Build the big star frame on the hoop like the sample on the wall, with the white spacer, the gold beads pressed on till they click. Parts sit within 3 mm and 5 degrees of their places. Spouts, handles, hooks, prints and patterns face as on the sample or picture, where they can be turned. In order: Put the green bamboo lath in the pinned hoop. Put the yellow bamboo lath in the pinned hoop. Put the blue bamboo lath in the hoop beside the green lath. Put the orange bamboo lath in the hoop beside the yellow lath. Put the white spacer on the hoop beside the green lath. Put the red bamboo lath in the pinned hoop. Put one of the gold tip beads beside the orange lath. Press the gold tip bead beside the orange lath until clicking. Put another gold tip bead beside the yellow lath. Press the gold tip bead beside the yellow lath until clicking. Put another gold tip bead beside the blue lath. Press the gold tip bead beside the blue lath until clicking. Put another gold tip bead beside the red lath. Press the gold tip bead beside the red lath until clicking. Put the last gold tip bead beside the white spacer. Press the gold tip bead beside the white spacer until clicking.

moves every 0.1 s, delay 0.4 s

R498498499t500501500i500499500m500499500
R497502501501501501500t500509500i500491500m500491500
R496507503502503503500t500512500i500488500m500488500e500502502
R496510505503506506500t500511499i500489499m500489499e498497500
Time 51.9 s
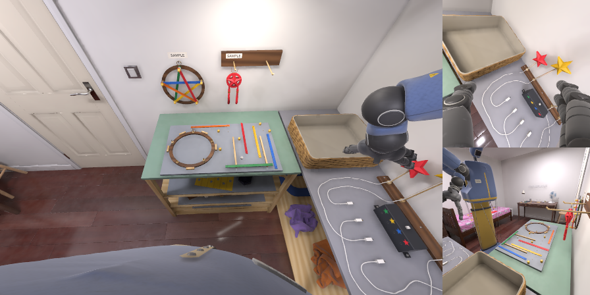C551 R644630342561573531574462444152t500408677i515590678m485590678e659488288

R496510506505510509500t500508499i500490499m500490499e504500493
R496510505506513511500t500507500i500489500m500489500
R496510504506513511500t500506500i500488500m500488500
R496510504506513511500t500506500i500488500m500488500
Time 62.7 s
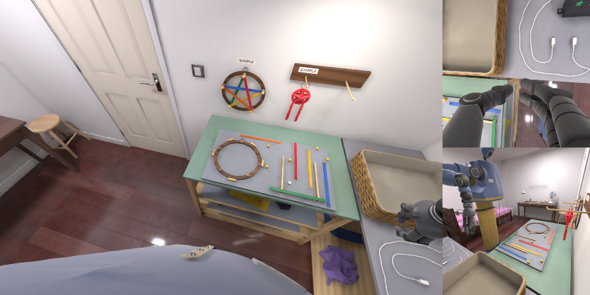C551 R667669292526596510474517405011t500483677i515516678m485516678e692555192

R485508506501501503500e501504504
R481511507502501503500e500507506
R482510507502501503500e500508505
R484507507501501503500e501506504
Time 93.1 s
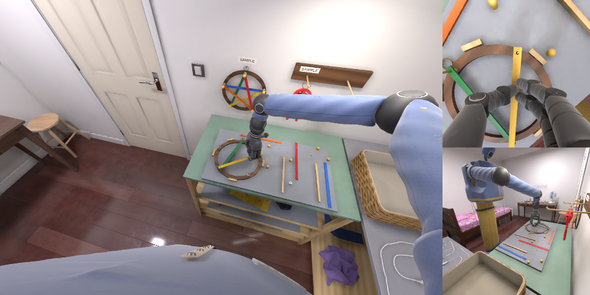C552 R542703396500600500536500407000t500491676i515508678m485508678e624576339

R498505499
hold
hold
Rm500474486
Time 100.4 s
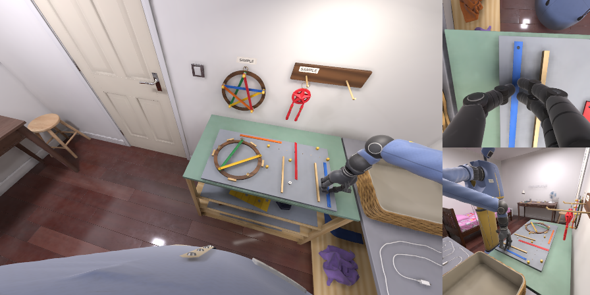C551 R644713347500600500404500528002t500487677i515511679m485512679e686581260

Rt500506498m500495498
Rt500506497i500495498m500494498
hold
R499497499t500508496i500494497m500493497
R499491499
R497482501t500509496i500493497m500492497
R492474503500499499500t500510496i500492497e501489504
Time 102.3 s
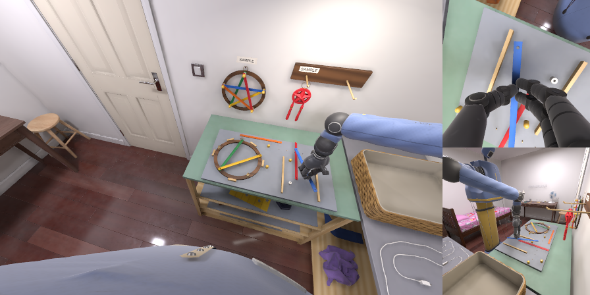C552 R614700364514599501402514488000t500491676i515508677m485508678e673569293

R464494520501482497500t500520489i500485492m500484492e478499526
R463495519502482498500e477501524
R463495519502482498500e479499522
R463495519502482498500t500522488i500483492m500482491e477500522
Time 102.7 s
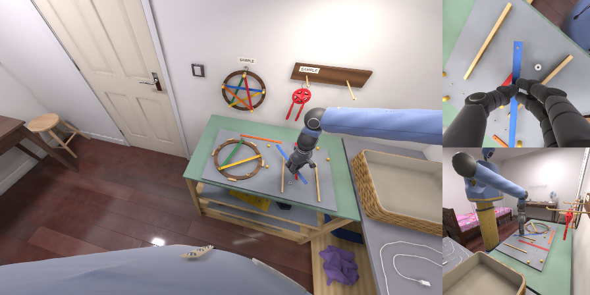C552 R599698372517598506409518462000t500491676i515508678m485508678e663564309

R463495520502482498500e477499521
R463495519502482499500t500523487i500482491e477499519
R463495519502481499500t500524486m500481490
R463497519502481499500
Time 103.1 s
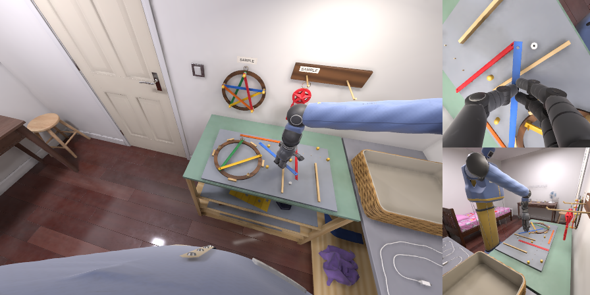C552 R584696381518598513424522439000t500491676i515508677m485508678e652563320

R464498520501482500500t500525485i500480490m500480489
R465499519498483502500
R466500519494485504500t500526484i500479489m500479489e477502515
R465500520490486505500e472502518
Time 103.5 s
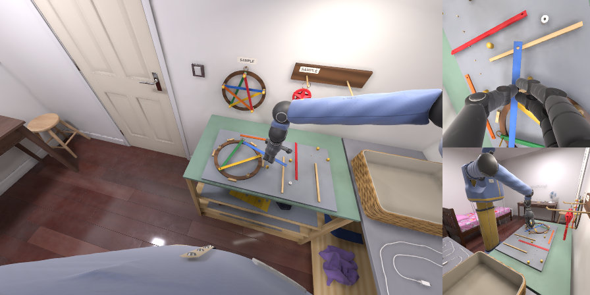C552 R568695390515597520444525421000t500491676i515508678m485508678e642562329

R464501522488489505500t500527483i500478488m500478488e467504520
R463503522487492505500
R469506518490495503500t500529482i500477488m500477487
R481509510495497502500
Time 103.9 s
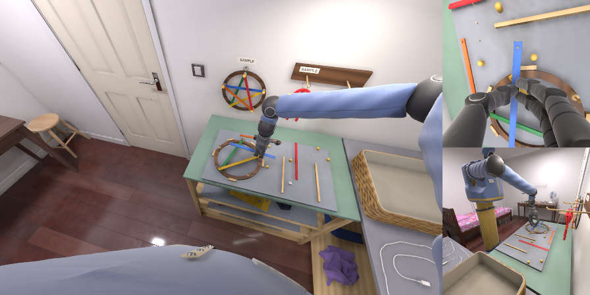C552 R553696399507598517464518409000t500491676i515508678m485508678e632563336

R492508502498499501500t500530481i500476487m500475487
R498503499
Rt500531480i500475486m500474486
hold
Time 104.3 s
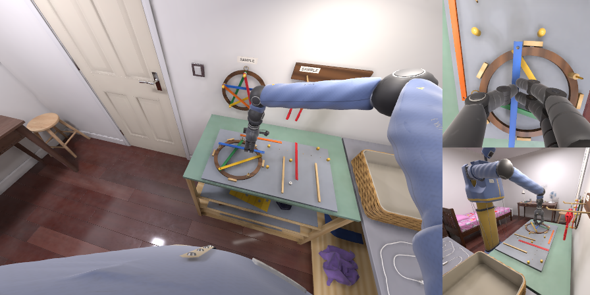C552 R540698407501600501474501404000t500491676i515508678m485508678e617565345

hold
R500501501
R501503502501500501500
R501504502
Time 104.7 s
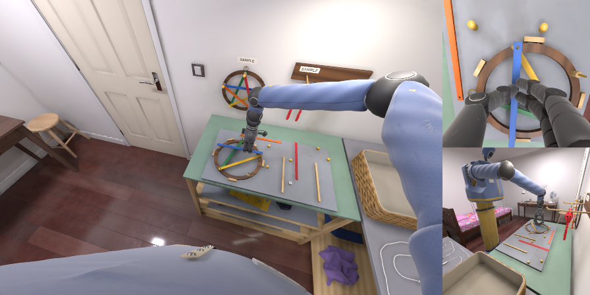C552 R539700407500600500474500403000t500492676i515508678m485508678e614567346

R500505500
R499506499
R498507499
R499509499
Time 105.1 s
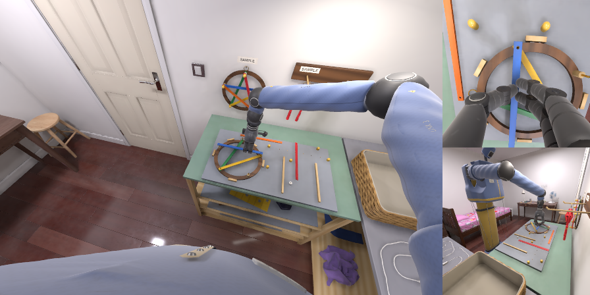C552 R539701408499600500474500403000t500492676i515508678m485508678e615567346

R499513499
R499514499
hold
R499514499
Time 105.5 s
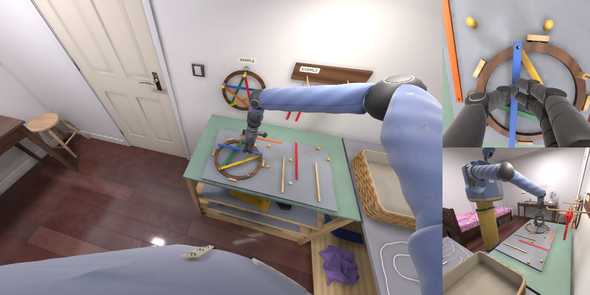C552 R539703408499600501474500403000t500491676i515508678m485508678e614569346

hold
hold
R499511499
R499508499
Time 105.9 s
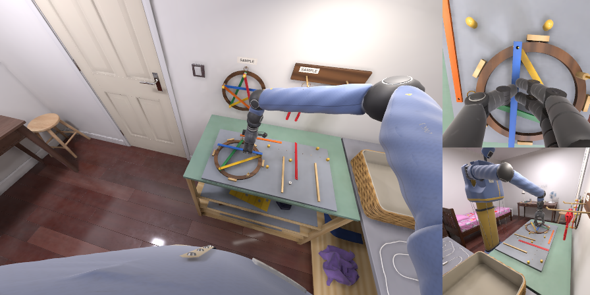C551 R539703410499600501474500403000t500491676i515508677m485508677e614570347

R499505499
R499503499
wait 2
R498499498500501499500
R498497497500501498500
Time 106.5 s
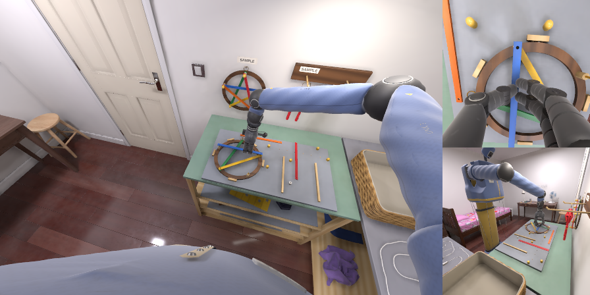C551 R539703409499600500474500403000t500491676i515508677m485508677e614569346

R498499497
R499502498
R499505499
R499506499
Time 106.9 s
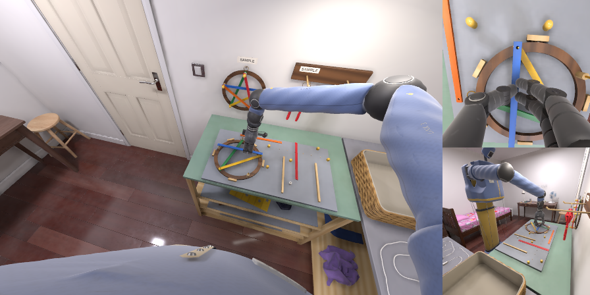C552 R539703408499600500474500403000t500491676i515508677m485508677e614569346

R498508499
R499509499
R499506499
hold
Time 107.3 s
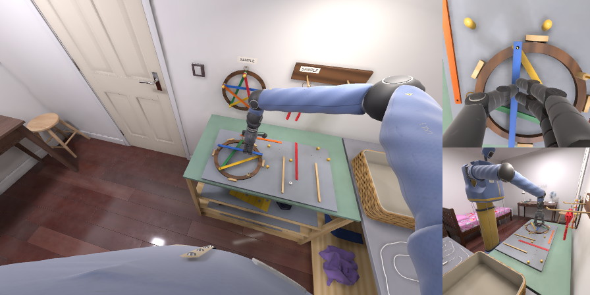C552 R539704407500600500474500404000t500491676i515508677m485508678e614570346

hold
R499503500499500500500t500529482i500478488m500477488
Rt500515491i500489494m500488494
R499503499t500499499i500501499m500501499
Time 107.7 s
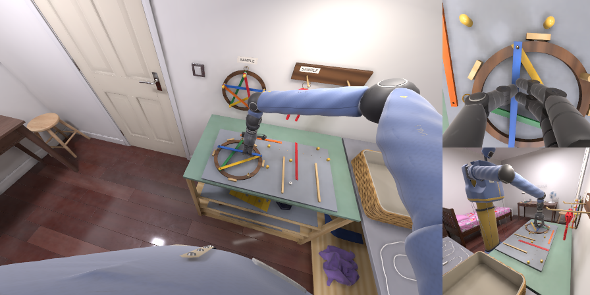C552 R539707408500600500474500404000t500491676i515508677m485508678e613572346

Rt500493501i500506501m500506501
Rt500492501i500507501m500507501
Rt500491503i500508502m500508502
Rt500491503i500503501
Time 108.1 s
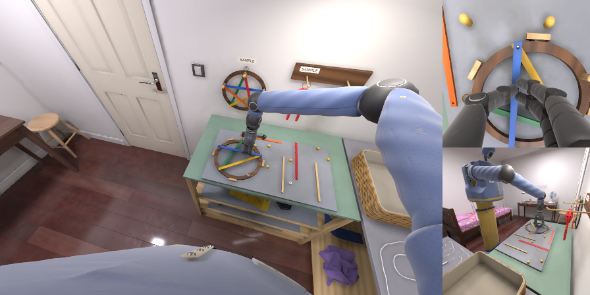C552 R539707408500600500474500403000t500491676i515508677m485508678e613572346

Rt500490503m500501500
Rt500490504i500499500m500499500
Rt500491503
R499495499
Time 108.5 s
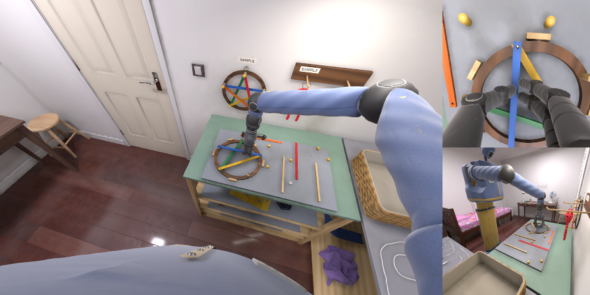C552 R539707408500600500474500403003t500489674i515515678m485514678e613572346

R499487499t500503500e499491502
R505480503504500500500t500506499
R514477511509500500500
R525482518513499500500t500503499
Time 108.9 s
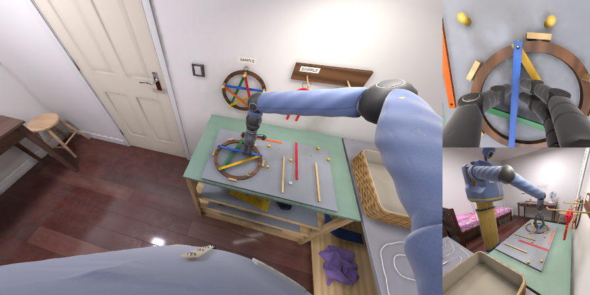C552 R539708407500600500474500404014t500479678i515515678m485515678e613572346

R533490524515499500500
R538497529512499500500
R540500532507499499500
R540502534500500499500
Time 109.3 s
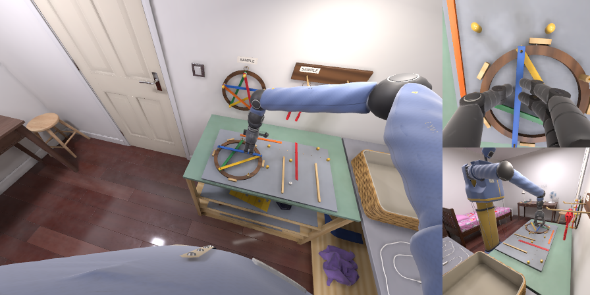C552 R542701410500600506474506404010t500483677i515515678m485515678e618567344

R539504533494500499500e488502507
R536507531490499499500e474502514
R531509527487499500500e458504523
R524510522487500500500e451508523
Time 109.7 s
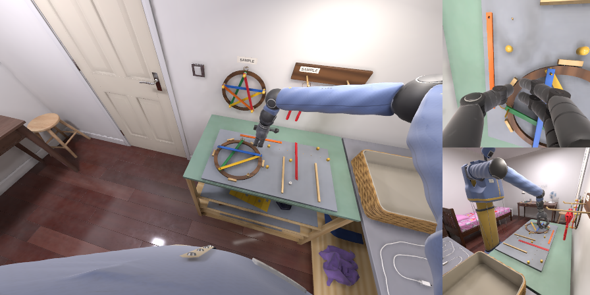C552 R557699423500598522475521405009t500484677i515515678m485515678e628565339

R514510514492500500500e463515515
R506509505
R502504500
R500500499500500499500
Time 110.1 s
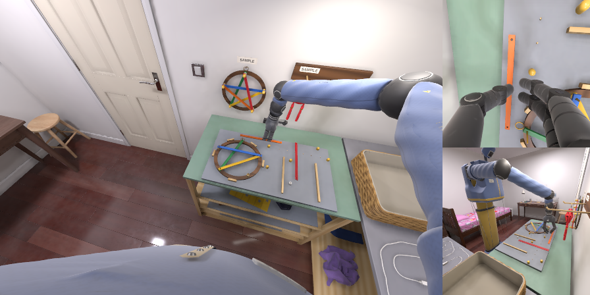C552 R574703436500600508476507403009t500484677i515515678m485515678e618565344

hold
hold
R497505499
R498512498500501500500
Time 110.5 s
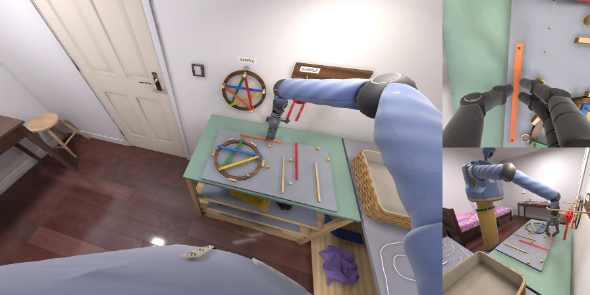C552 R578707439500600500477500403009t500484677i515515678m485515678e610569347

R499515498
R500512498
R499506498
hold
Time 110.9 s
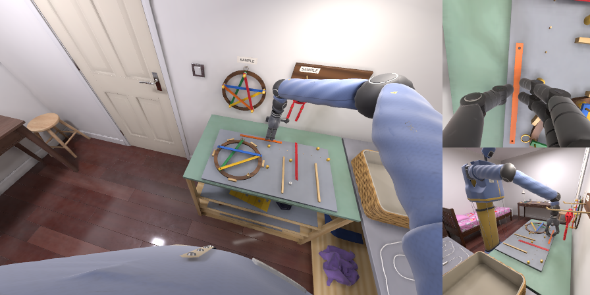C552 R578708440500600500477500403009t500484677i515515678m485515678e608570348

R499499499
hold
Rt500505500i500495500m500495500
Rt500506500i500494500m500494500
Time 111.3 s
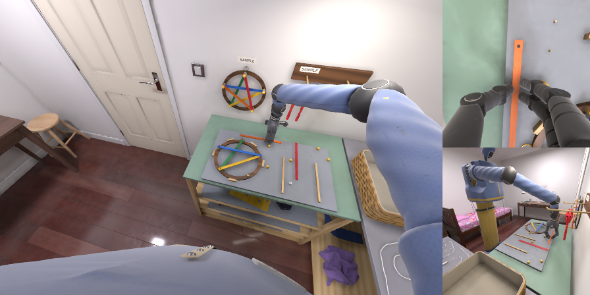C552 R578714439500600499476499403008t500484677i515515678m485515678e607574348

hold
Rt500505497i500496498m500496498
hold
Rt500506498i500494498m500494498
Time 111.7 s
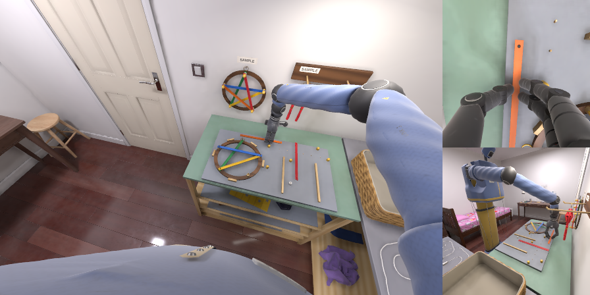C552 R578714439500600500476500403005t500485677i515513679m485513679e607574348

Rt500505499i500495499m500495499
Rt500505499i500495499m500495499
Rt500506498i500494498m500495498
Rt500507497m500494498
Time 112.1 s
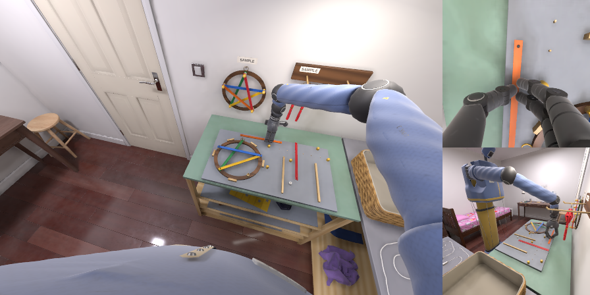C552 R578714439500600500476500403000t500491675i515509677m485509677e607574348

Ri500493497
Rt500508496m500493497
R499499499
R499494499t500510495i500492496m500492496
R499486499
R499477499502500499500t500511495i500491496m500491496
R498471498504501499500
R495469494508503498500t500513494i500489496m500489496
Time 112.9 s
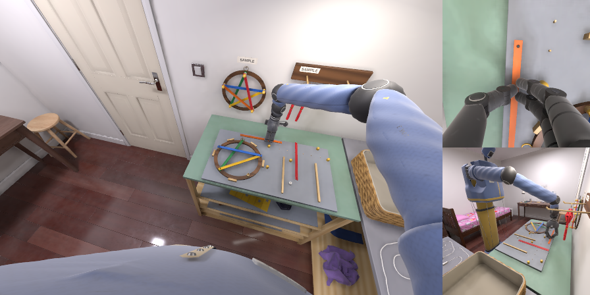C552 R578713439500600500476500403000t500491676i515508678m485508678e607574348

R491470489511505496500
R482478481514507496500t500514493i500488495m500488495
R473488474514509495500
R467494468511510496500t500516492i500488494m500487494e509499495
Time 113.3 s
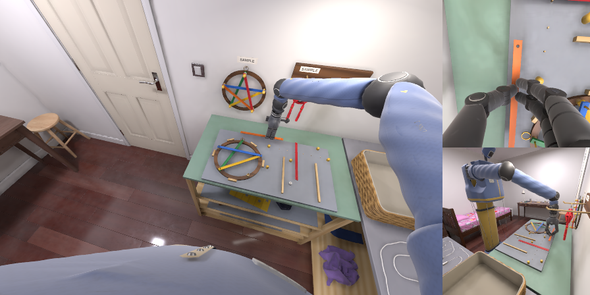C552 R578704439501600504474504403000t500491676i515508678m485508678e612568346

R463496465508511497500e496502502
R462497464502513499500t500517491i500486493m500486493e489505506
R460498463498513501500e485507508
R461499462496513502500t500519490m500485492
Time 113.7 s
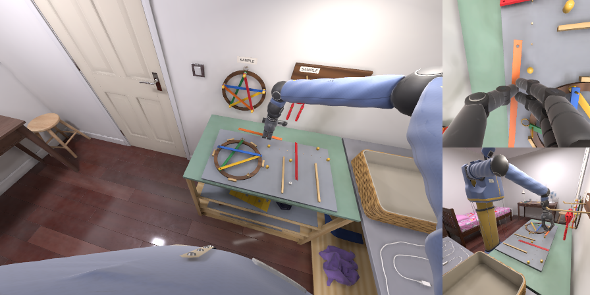C552 R569696431510597523465525410000t500491676i515508678m485508678e625561341

R462499462495514503500i500485492
R462499463494514504500t500520489i500484492m500484492
R463499464492513505500
R464499465490512508500t500522488i500483491m500483491e489503505
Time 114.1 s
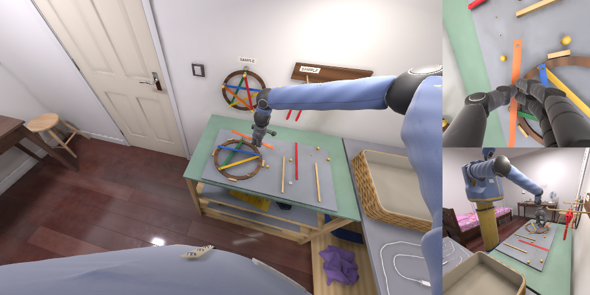C552 R554695415515596524449528419000t500491676i515508678m485508678e622561342

R466499467490511509500e493494504
R468500468491509509500e496500502
R469504469493507507500t500524486i500481490m500481490
R478508478495504505500
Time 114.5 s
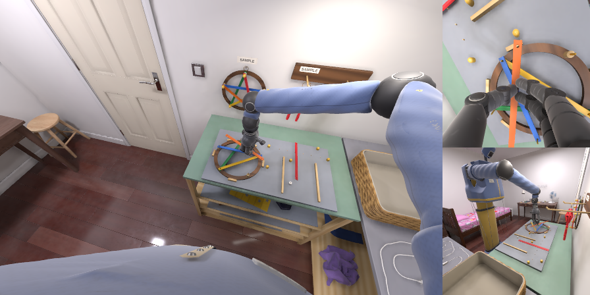C552 R538695399512599513432517429000t500491676i515508678m485508678e617566345

R489510489
R496507497t500525485i500480489m500480489
hold
Rt500527484i500479489m500479489
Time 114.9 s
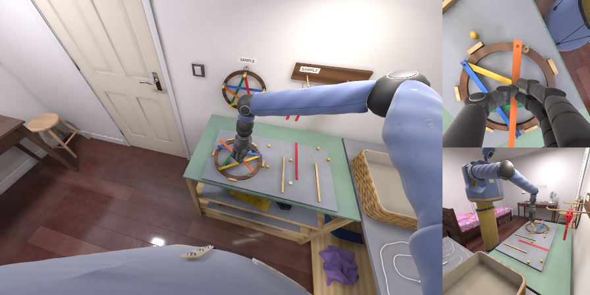C552 R525696386501600501423502437000t500491676i515508678m485508678e614566346

hold
R499499499t500528483i500478488m500478488
R498500499
R497502499501500500500t500529482i500477487m500477487
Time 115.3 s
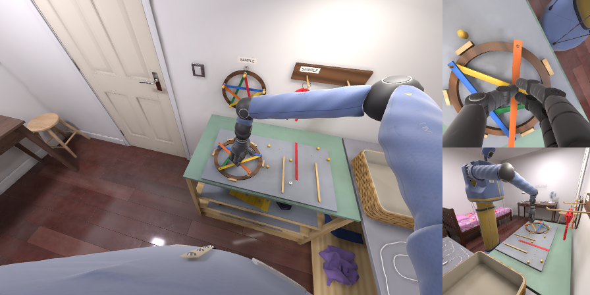C552 R523699384500600500422500437000t500491676i515508678m485508678e614570346

R497504500
R498505500t500531481i500476487m500475487
R498505499t500531480i500475486m500475486
R498506499
R499508499
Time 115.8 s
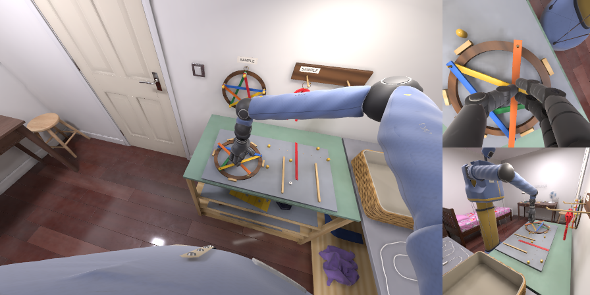C552 R523700384500600500422500437000t500491676i515508678m485508678e614570346

R499510499
R499507499
hold
hold
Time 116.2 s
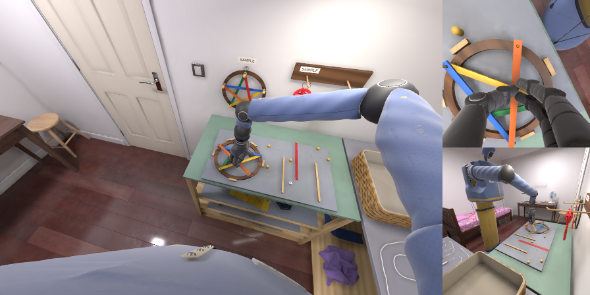C552 R523703384500600500422500437000t500491676i515508678m485508678e613572346

R499499499500500500500
Rt500522486i500483490m500483490
Rt500502496i500500497m500500497
Rt500488500i500512500m500512500
